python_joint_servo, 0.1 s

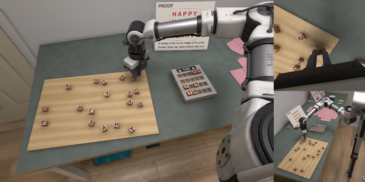R joints 41 99 -104 108 -85 74 32, 709 95 49, 0 0 -100, 55 -83 0, 19. Torso joints 661. Base. Camera 244 208 612, 55 -13 -83, -24 -97 0
arm.servo_j([0.709, 1.724, -1.812, 1.881, -1.490, 1.296, 0.557])
arm.gripper.move(0.019)
torso.move(0.661)
base.move(0.000, 0.000, 0.000)

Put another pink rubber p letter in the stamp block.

arm.servo_j([0.783, 1.765, -1.762, 1.916, -1.443, 1.327, 0.444])
arm.gripper.move(0.000)
